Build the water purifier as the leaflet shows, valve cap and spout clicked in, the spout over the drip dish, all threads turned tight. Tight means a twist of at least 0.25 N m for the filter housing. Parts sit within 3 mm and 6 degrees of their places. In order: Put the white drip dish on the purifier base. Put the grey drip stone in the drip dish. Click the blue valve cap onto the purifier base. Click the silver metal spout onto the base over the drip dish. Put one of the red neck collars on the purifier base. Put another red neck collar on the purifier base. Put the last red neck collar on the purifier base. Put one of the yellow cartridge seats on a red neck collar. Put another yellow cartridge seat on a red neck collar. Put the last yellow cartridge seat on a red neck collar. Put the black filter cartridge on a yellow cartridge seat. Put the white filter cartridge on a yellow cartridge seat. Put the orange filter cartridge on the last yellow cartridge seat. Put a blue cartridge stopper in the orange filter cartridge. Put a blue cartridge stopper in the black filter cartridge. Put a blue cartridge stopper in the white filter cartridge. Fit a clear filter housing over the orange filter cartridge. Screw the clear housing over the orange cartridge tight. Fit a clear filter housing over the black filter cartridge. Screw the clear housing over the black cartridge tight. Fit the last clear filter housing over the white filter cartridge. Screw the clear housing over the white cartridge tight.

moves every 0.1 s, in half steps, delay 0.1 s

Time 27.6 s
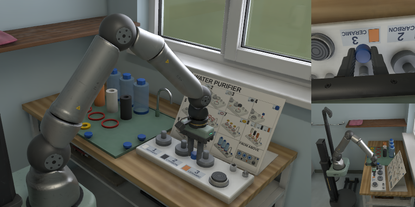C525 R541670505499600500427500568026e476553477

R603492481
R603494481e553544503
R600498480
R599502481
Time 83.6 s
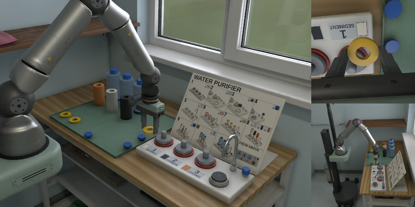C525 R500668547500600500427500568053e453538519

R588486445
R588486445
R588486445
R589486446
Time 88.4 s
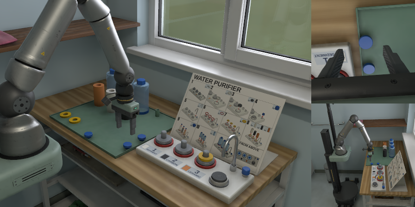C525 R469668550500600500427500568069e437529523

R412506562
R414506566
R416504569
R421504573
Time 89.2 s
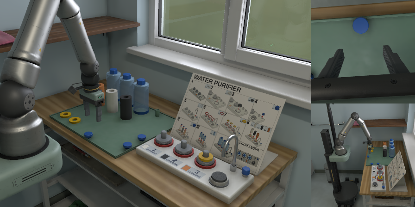C525 R432670581500600500427500568069e414532541

R430512579
R431518580
R430524579
R438534569
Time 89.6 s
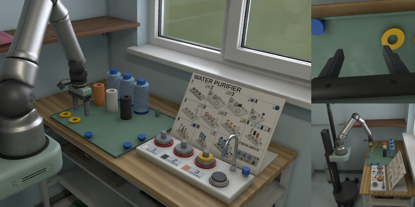C525 R419673597500600500427500568069e406537549

R451544555
R470544537
R485534517
R496520505
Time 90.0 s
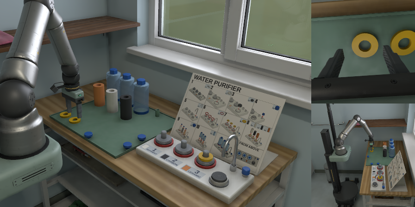C525 R409682607500600500427500568069e400547558

R498508501
R500502500
hold
hold
R500512500
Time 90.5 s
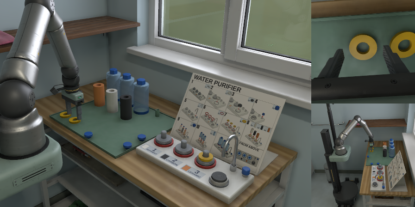C525 R409684607500600500427500568069e399549560

R500524500
R500526500
R500520500
hold
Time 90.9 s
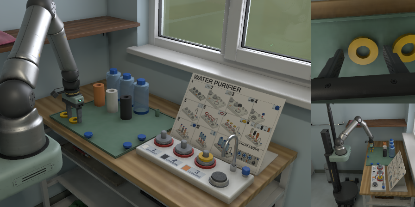C525 R409689607500600500427500568069e400552561

hold
R500500500500500500480
hold
hold
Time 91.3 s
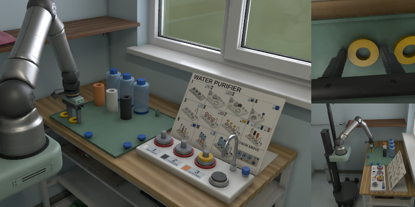C525 R409689607500600500427500568053e400553562

hold
hold
R501500502500500500495
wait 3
R501488497
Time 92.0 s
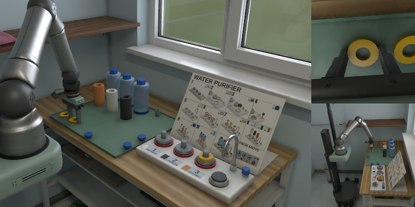C525 R409689607500600500427500568053e400553562

R507472496
R529462483
R557460466
R573466455
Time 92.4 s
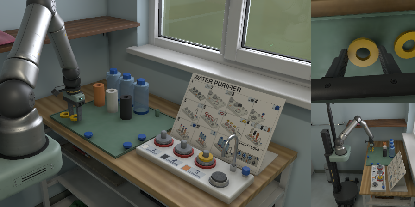C525 R412684606500600500427500568053e402549559

R582474449
R585480447
R588482448
R588484448
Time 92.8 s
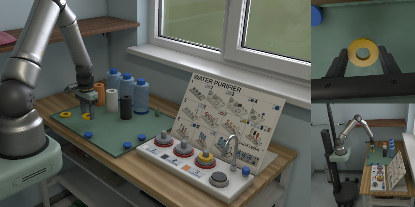C525 R429678595500600500427500568053e413541551

R586484449
R585484447
R585484447
R588486448
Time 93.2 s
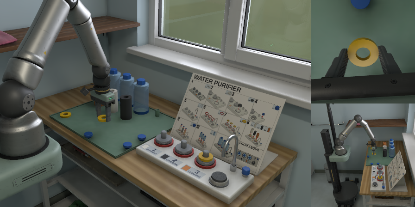C525 R451674582500600500427500568053e428537541

R588486448
R586484449
R586484449
R585484447
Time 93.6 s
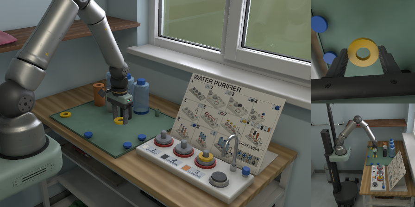C525 R468671572500600500427500568053e436536535

R588484448
R588484448
R586486449
R585486447
